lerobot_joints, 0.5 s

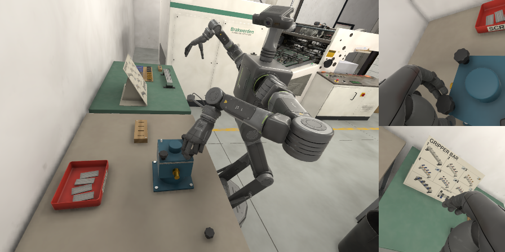R joints 131 91 -93 125 -90 91 -146, 331 -385 366, 0 0 -100, 100 0 0, 96, tips 15 -12 123, 21 106 124, 4 106 125, -13 107 122, -28 104 102. L joints 107 89 -111 138 52 -97 105, 319 415 183, 1 -1 -100, -53 -85 0, 36, tips 16 -21 125, 23 -72 125, 7 -72 125, -10 -40 66, -22 -39 59. Torso joints 390. Base. Camera 373 945 641, -5 -84 -54, -99 -2 13
{"right_j1.pos": 130.9, "right_j2.pos": 91.2, "right_j3.pos": -92.9, "right_j4.pos": 125.0, "right_j5.pos": -89.6, "right_j6.pos": 90.9, "right_j7.pos": -146.2, "right_grip.pos": 100, "right_thumb_x.pos": 15.0, "right_thumb_y.pos": -12.0, "right_thumb_z.pos": 123.1, "right_index_x.pos": 21.1, "right_index_y.pos": 105.6, "right_index_z.pos": 124.2, "right_middle_x.pos": 4.0, "right_middle_y.pos": 106.3, "right_middle_z.pos": 125.3, "right_ring_x.pos": -12.5, "right_ring_y.pos": 106.7, "right_ring_z.pos": 121.6, "right_little_x.pos": -28.1, "right_little_y.pos": 104.4, "right_little_z.pos": 102.2, "left_j1.pos": 107.4, "left_j2.pos": 88.8, "left_j3.pos": -110.8, "left_j4.pos": 137.7, "left_j5.pos": 52.2, "left_j6.pos": -97.4, "left_j7.pos": 105.2, "left_grip.pos": 38, "left_thumb_x.pos": 15.6, "left_thumb_y.pos": -20.9, "left_thumb_z.pos": 124.7, "left_index_x.pos": 23.4, "left_index_y.pos": -72.2, "left_index_z.pos": 125.4, "left_middle_x.pos": 6.7, "left_middle_y.pos": -72.2, "left_middle_z.pos": 125.4, "left_ring_x.pos": -9.8, "left_ring_y.pos": -40.4, "left_ring_z.pos": 65.9, "left_little_x.pos": -21.7, "left_little_y.pos": -39.4, "left_little_z.pos": 59.4, "t1.pos": 390.5, "forward.pos": 0.0, "left.pos": 0.0, "turn_left.pos": 0.0}

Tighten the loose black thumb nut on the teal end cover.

{"right_j1.pos": 131.0, "right_j2.pos": 91.2, "right_j3.pos": -92.8, "right_j4.pos": 125.0, "right_j5.pos": -89.4, "right_j6.pos": 91.1, "right_j7.pos": -146.2, "right_grip.pos": 100, "right_thumb_x.pos": 14.9, "right_thumb_y.pos": -12.0, "right_thumb_z.pos": 123.1, "right_index_x.pos": 21.1, "right_index_y.pos": 105.6, "right_index_z.pos": 124.3, "right_middle_x.pos": 3.9, "right_middle_y.pos": 106.3, "right_middle_z.pos": 125.3, "right_ring_x.pos": -12.6, "right_ring_y.pos": 106.7, "right_ring_z.pos": 121.6, "right_little_x.pos": -28.2, "right_little_y.pos": 104.3, "right_little_z.pos": 102.2, "left_j1.pos": 111.0, "left_j2.pos": 70.4, "left_j3.pos": -116.7, "left_j4.pos": 121.4, "left_j5.pos": 78.9, "left_j6.pos": -115.1, "left_j7.pos": 157.3, "left_grip.pos": 13, "left_thumb_x.pos": 14.7, "left_thumb_y.pos": -25.6, "left_thumb_z.pos": 124.8, "left_index_x.pos": 23.4, "left_index_y.pos": -64.0, "left_index_z.pos": 125.4, "left_middle_x.pos": 6.7, "left_middle_y.pos": -63.5, "left_middle_z.pos": 125.5, "left_ring_x.pos": -9.5, "left_ring_y.pos": -40.3, "left_ring_z.pos": 65.5, "left_little_x.pos": -21.6, "left_little_y.pos": -39.4, "left_little_z.pos": 59.5, "t1.pos": 389.5, "forward.pos": -0.1, "left.pos": -0.1, "turn_left.pos": 0.0}
